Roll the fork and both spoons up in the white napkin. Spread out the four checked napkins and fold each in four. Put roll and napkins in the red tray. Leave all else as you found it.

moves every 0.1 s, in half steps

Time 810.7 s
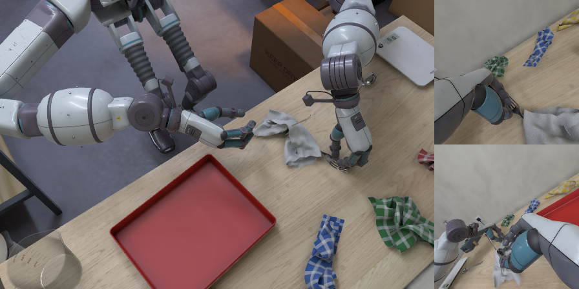C561 R514709384582533547550500413026t521535653i530581654m506581655e343697383 L581733371496600496441500581008t521457653i529431653m506426654e604703503

hold
hold
hold
hold
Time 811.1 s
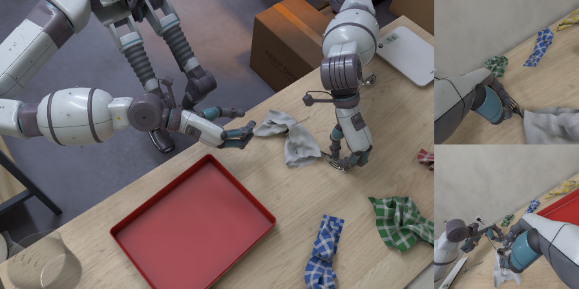C561 R514709384582533547550500413026t521535653i530581654m506581655e343697383 L581733371496600496441500581008t521457653i529431653m506426654e604703503

hold
hold
hold
hold
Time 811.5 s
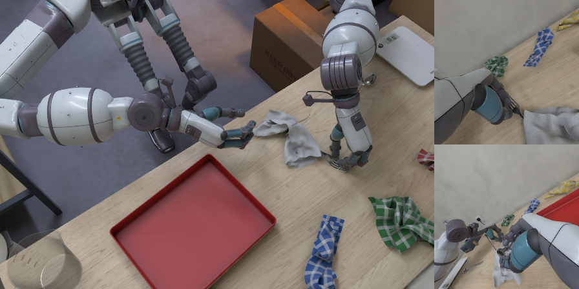C561 R514709384582533547550500413026t521535653i530581654m506581655e343697383 L581733371496600496441500581008t521457653i529431653m506426654e604703503

hold
hold
hold
hold
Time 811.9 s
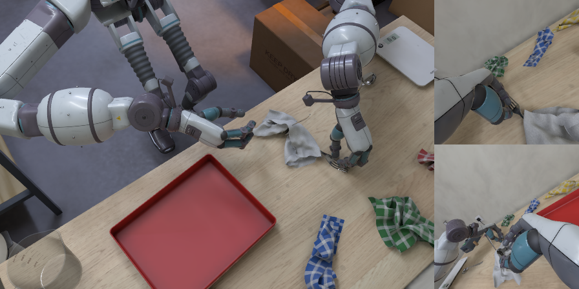C561 R514709384582533547550500413026t521535653i530581654m506581655e343697383 L581733371496600496441500581008t521457653i529431653m506426654e604703503

hold
hold
hold
hold
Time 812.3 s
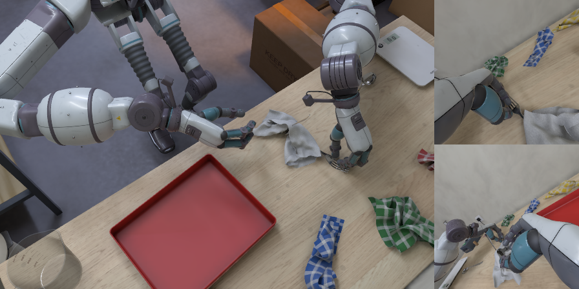C561 R514709384582533547550500413026t521535653i530581654m506581655e343697383 L581733371496600496441500581008t521457653i529431653m506426654e604703503

hold
hold
hold
Re502512502
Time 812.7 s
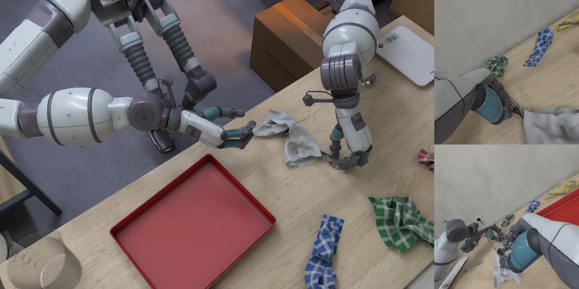C561 R514709384582533547550500413026t521535653i530581654m506581655e343697383 L581733371496600496441500581008t521457653i529431653m506426654e604703503

Re502524504
Re499532506
Re501532506
Re501532506
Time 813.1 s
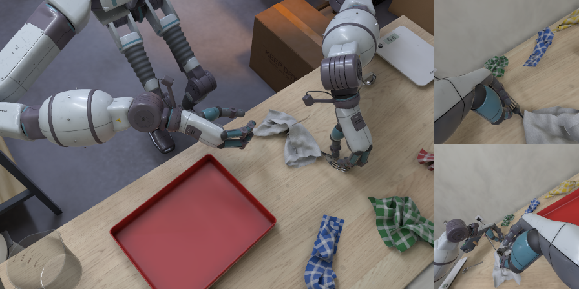C561 R514709384582533547550500414026t521535653i530581654m506581655e343703384 L581733371496600496441500581008t521457653i529431653m506426654e604703503

Re503532506
R502500498e505532507
Re505536509
Re503542510
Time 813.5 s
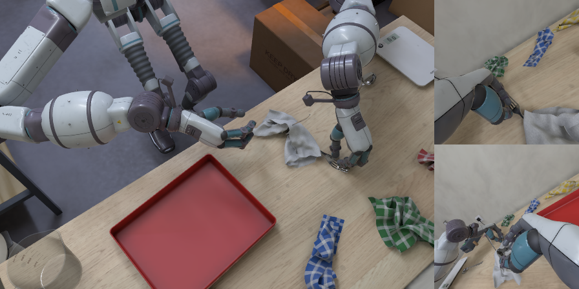C561 R514709384582533547550500414026t521535653i530581654m506581655e344710385 L581733371496600496441500581008t521457653i529431653m506426654e604703503

Re503542510
Re507538509
Re509542511
Re511548513
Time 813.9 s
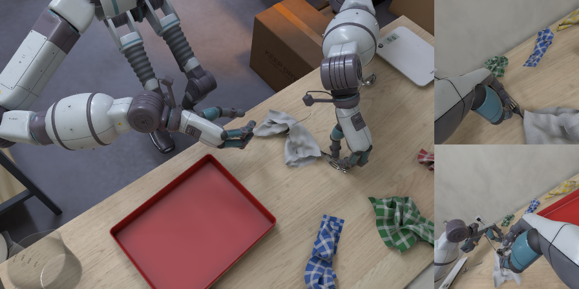C561 R514709384582533548550500414026t521535653i530581654m506581655e345718387 L581733371496600496441500581008t521457653i529431653m506426654e604703503

Re511550515
Re515552515
Re517554516
Re518556518
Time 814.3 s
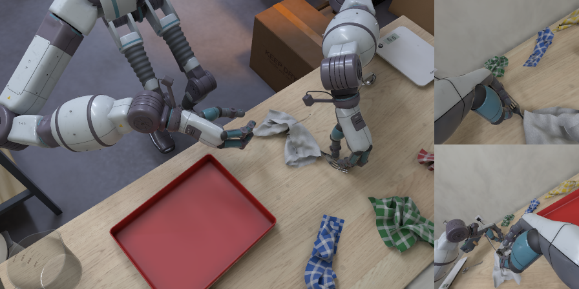C561 R514709384582533548550500414026t521535653i530581654m506581655e348729390 L581733371496600496441500581008t521457653i529431653m506426654e604703503

Re522558520
Re524560522
R500502498e528562525
Re532564525
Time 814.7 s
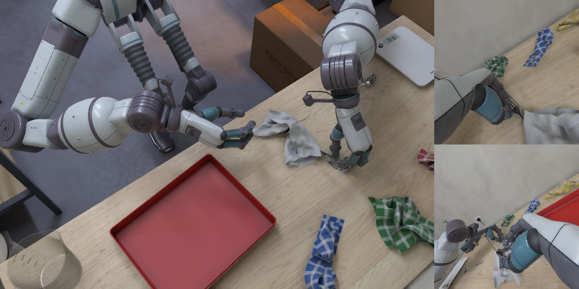C561 R514709384582533548550500414026t521535653i530581654m506581655e353741395 L581733371496600496441500581008t521457653i529431653m506426654e604703503

Re536564527
Re540564528
Re543564530
Re547564533
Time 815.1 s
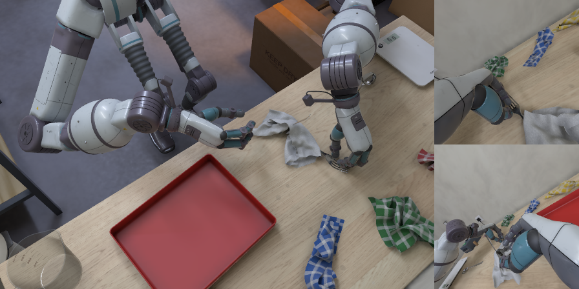C561 R514709384582533548550500414026t521535653i530581654m506581655e361755401 L581733371496600496441500581008t521457653i529431653m506426654e604703503

R502500498500502500500t500498500i500502500m500501500e549560533
R506498501500506500500t500495500i500505500m500505500e542544522
R508490503500512500500t500493500i500507500m500507500
R512484505500520500500
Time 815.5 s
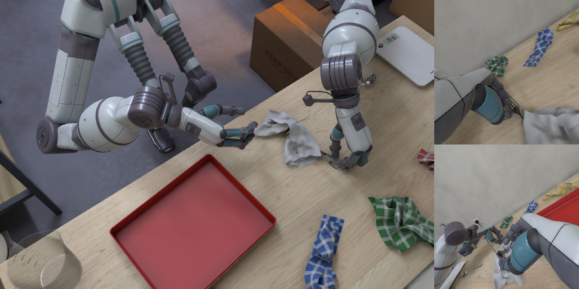C561 R515707384585532543545500411037t521530653i530587655m505587655e369764406 L581733371496600496441500581008t521457653i529431653m506426654e604703503

R516482505498524500500
R519480508498528500500
R521478510500530500500
R525478510500532500500
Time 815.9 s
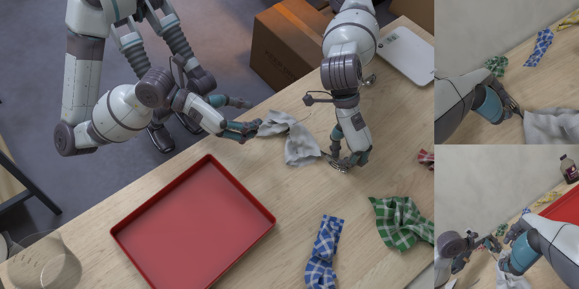C561 R519703386592532524526499403040t521528653i530588655m505588655e381770407 L581733371496600496441500581008t521457653i529431653m506426654e604703503

R527480511500534500500
R529482511500536502500
R531482513500536502500
R533486511502536502500e608512506
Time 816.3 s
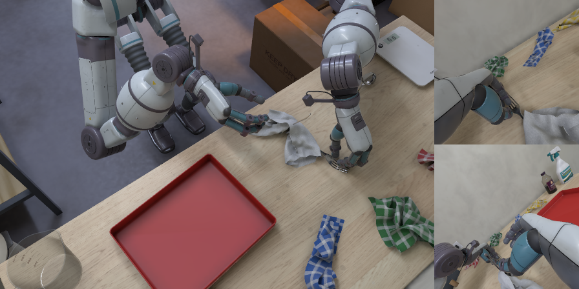C561 R525699387595532501501499400040t521528653i530588655m505589655e402775409 L581733371496600496441500581008t521457653i529431653m506426654e604703503

R533492511502534500500e604506510
R533496511502534500500e599504513
R535500511502534502500e597500517
R539504514502536502500e601496520
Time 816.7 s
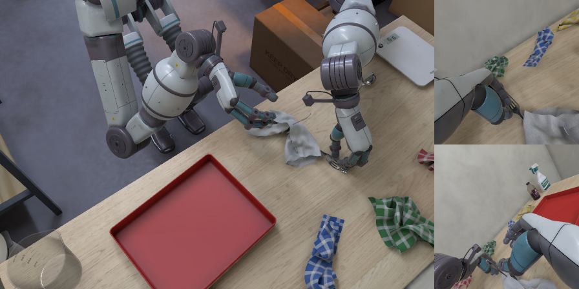C561 R531698388592532478476501403040t521528653i530588655m505589655e422776412 L581733371496600496441500581008t521457653i529431653m506426654e604703503

R543506514502538502500e602494522
R545510514504538502500e602490524
R547508512504536502500e596484523
R545510510504532502500e582484522
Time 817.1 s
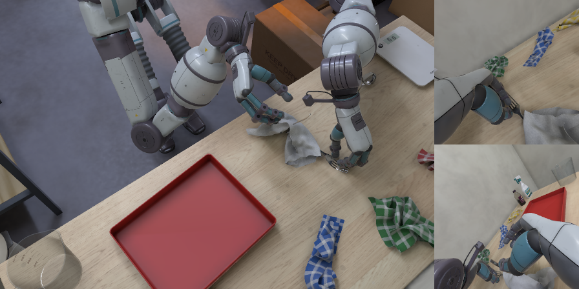C561 R539699390583533455452503413040t521528653i530588655m505589655e442774416 L581733371496600496441500581008t521457653i529431653m506426654e604703503

R544512506504526502500e567484518
R540512500502516502500
R535512493502508502500
R534514485
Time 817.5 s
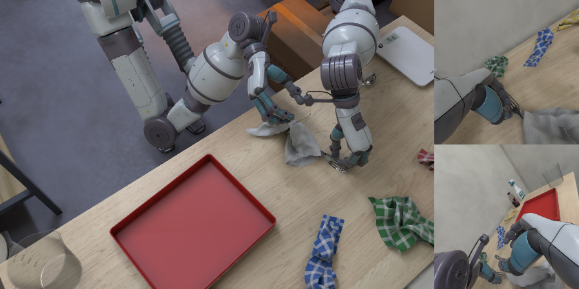C561 R546701390577535447443503418040t521528653i530588655m505589655e453772419 L582733371496600496441500581008t521457653i529431653m506426654e604703503

R534516479
R528516479e500498496
R522514482
R513508487
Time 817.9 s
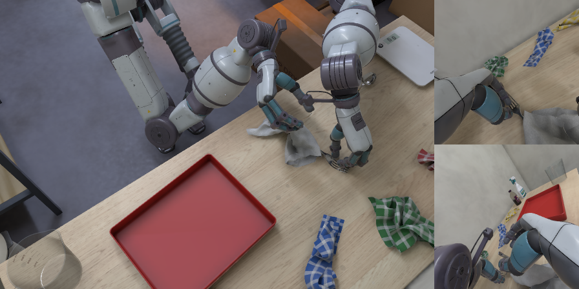C561 R552704386577535447442504418040t521528653i530588655m505589655e454771420 L581733371496600496441500581008t521457653i529431653m506426654e604703503

hold
hold
hold
hold
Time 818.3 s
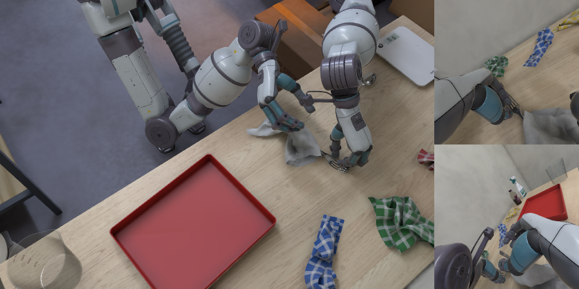C561 R552704385577535447443504418040t521528653i530588655m505589655e454771420 L581733371496600496441500581008t521457653i529431653m506426654e604703503

hold
R502502498
R504502498
hold
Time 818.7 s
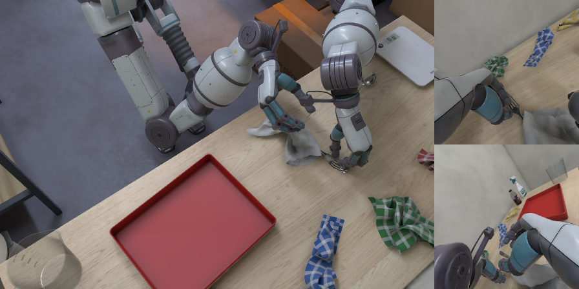C561 R552704385577535447443504418040t521528653i530588655m505589655e454771420 L581733371496600496441500581008t521457653i529431653m506426654e604703503

hold
hold
hold
Rt500504500i500497500m500496500
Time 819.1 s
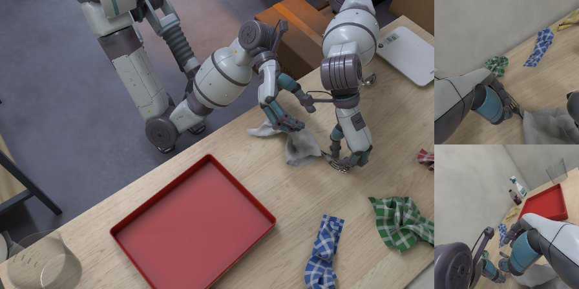C561 R552704385577535447443504418040t521528653i530588655m505588655e454771420 L581733371496600496441500581008t521457653i529431653m506426654e604703503

Rt500506500i500495500m500495500
Rm500495500
Rt500504500i500495500m500495500
Rt500504500i500495500m500495500
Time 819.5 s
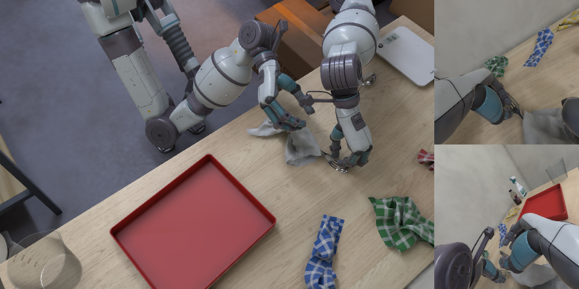C561 R552704385577535447443504418027t521534653i530582655m506582655e454771420 L581733371496600496441501581008t521457653i529431653m506426654e604703503

Ri500495500m500495500
Rt500504500i500495500m500494500
Rt500498500i500495500m500495500
Ri500495500m500494500
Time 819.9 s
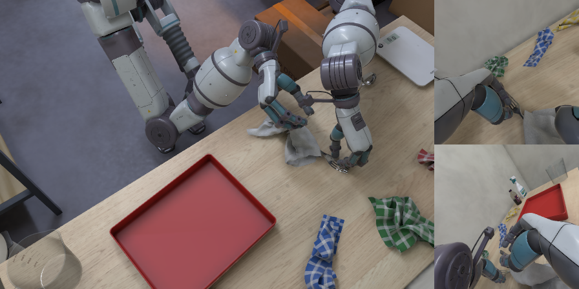C561 R552704385577535447443504418019t521536653i530576655m506575655e454771420 L581733371496600496441501581008t521457653i529431653m506426654e604703503

Ri500495500m500494500
Rt500499500i500495500m500494500
Ri500495500m500494500
Ri500494500m500494500
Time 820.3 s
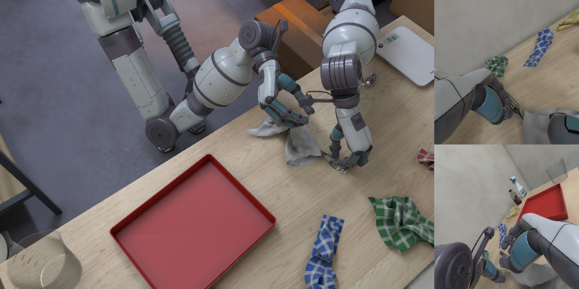C561 R552704385577535447443504418014t521534653i530569655m506567655e454771420 L581733371496600496441501581008t521457653i529431653m506426654e604703503

Ri500494500
Rt501509498i500496498m500498498
Rt500503500i500498500m500500499
hold
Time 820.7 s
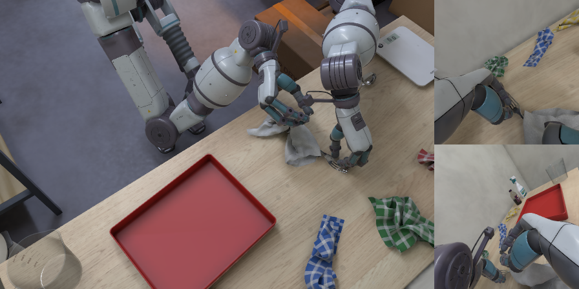C561 R552704385577535447443504418006t521538653i530565655m506565654e454771420 L581733371496600496441500581008t521457653i529431653m506426654e604703503

Rt500504499i500497499m500497499
Rm500497500
Rt501507499i499496499m500496500
Rt500504500
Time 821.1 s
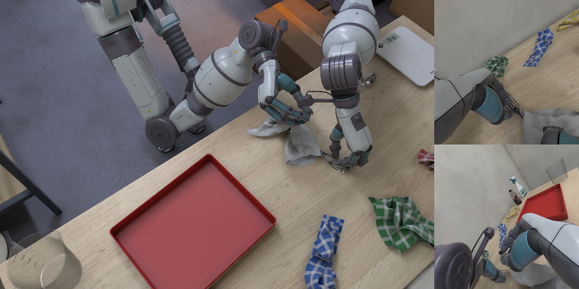C561 R552704385577535447443504418000t522542652i530562654m505562654e454771420 L581733371496600496441501581008t521457653i529430653m506426654e604703503

hold
Rt500504499i500497499m501497499
hold
Ri500497499
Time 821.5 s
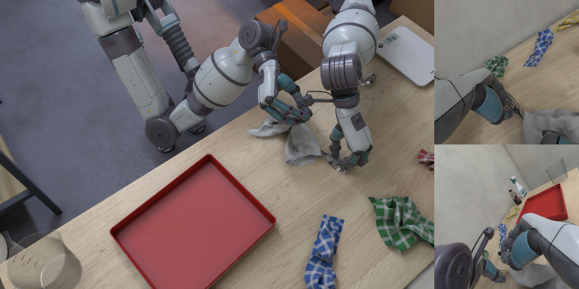C561 R552704385577535447443504418000t522544652i529560654m506560654e454771420 L581733371496600496441501581008t521457653i529430653m506426654e604703503

hold
hold
Ri500498500
hold
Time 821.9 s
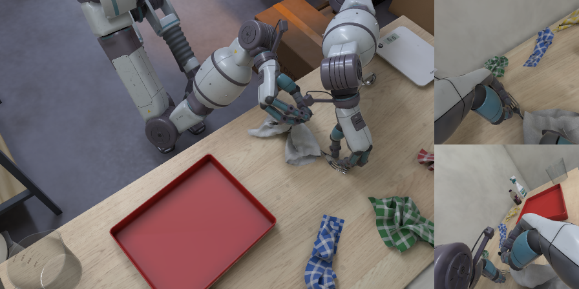C561 R552704385577535447443504418000t522544652i529560654m506559653e454771420 L581733371496600496441501581008t521457653i529430653m506426654e604703503

Ri500500499m500503500
Ri500499499m500502500
Ri500501499m500503500
Rt500504499i500499499
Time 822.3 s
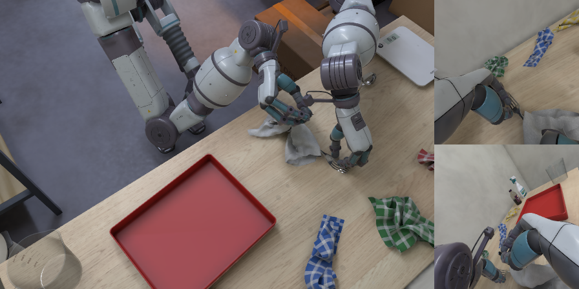C561 R552704385577535447443504418000t522545652i530561653m506562653e454771420 L581733371496600496441501581008t521457653i529430653m506426654e604703503

Rt501504499m500501500
Rt501505499i500497499
Rt500499501i500502501m500502501
Rt501511497i500494498m500498499
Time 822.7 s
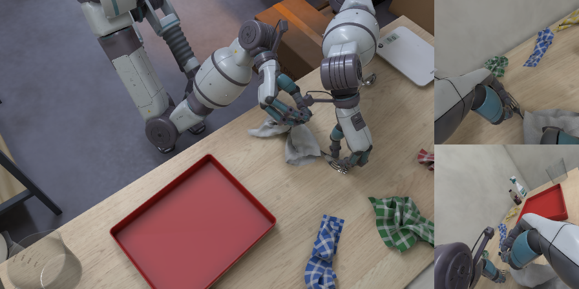C561 R552704385577535447443504418000t521546652i530562654m506563654e454771420 L581733371496600496441501581008t521457653i529430653m506426654e604703503

Rt503523491i499486493m500493496
Rt502519493i499487494m500494497
Rt502513496i499491496m500497499
hold
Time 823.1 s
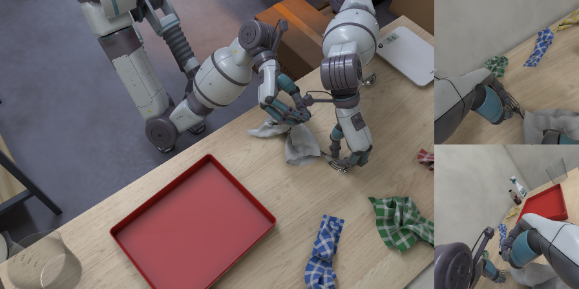C561 R552704385577535447443504418000t520549651i529561653m506560652e454771420 L581733371496600496441501581009t522457653i529430653m506426654e604703503

Rt503514495i500490496
hold
Rt503515494i500489495
Rt503516494i499489495m500496498
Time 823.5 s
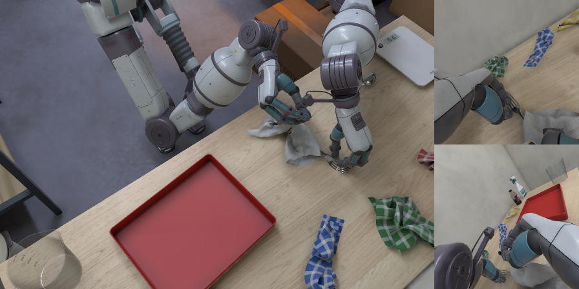C561 R552704385577535447443504418000t521549651i530561654m506560653e454771420 L581733371496600496441501581009t522457653i529430653m506426654e604703503

Rt503515495
Rm500498499
hold
hold
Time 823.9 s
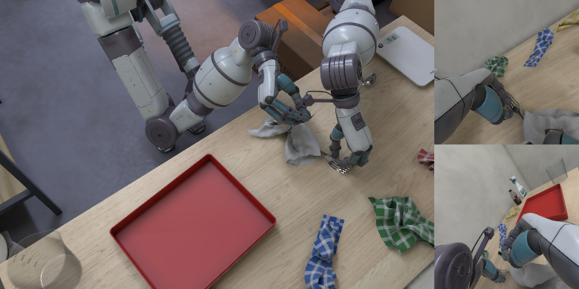C561 R552704385577535447443504418000t520550651i528562654m506560652e454771420 L581733371496600496441501581009t522457653i529429653m506426654e604703503

Rt504516494i501487495m501496498
Rt504517493m501497498
Rt504518493i500487494
Rt503519493i498485494m500495498
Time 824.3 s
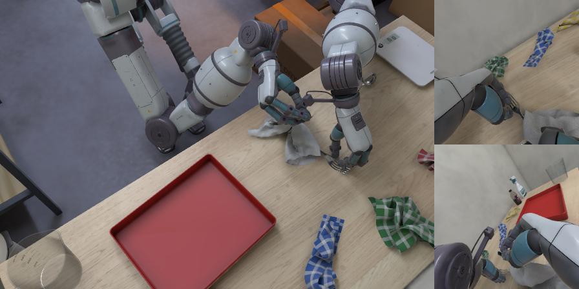C561 R552704385577535447443504418000t521550651i531561654m506559652e454771420 L581733371496600496441501581009t522457653i529429653m506426654e604703503

Ri498487494m500497498 Lt500501500i500496501
Rt503520492i498486493m500496498 Li501495502
Rt504521492i499485493
Rt504522491i499484493 Li501494502
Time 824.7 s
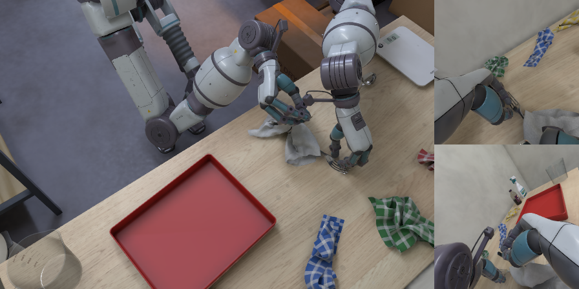C561 R552704386577535447443504418000t520551651i530562654m506559652e454771420 L581733371496600496441501581010t521458653i530429654m506426654e604703503

Ri498484492
Rt504522490i496484492m501495497 Li500493502
Rt505523490i500482491 Li500493502
Rt506524489 Li500493502
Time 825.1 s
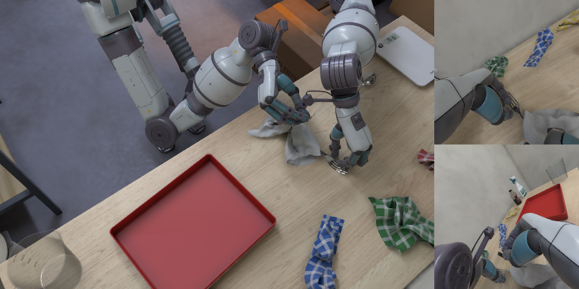C561 R552704385577535447443504418000t519552651i527563654m506560652e454771420 L581733371496600496441501581011t521458653i530428654m506426654e604703503

Rt506525489i502480491m501494497 Li500492502
Rt506526488i500480490m501494496
hold
hold
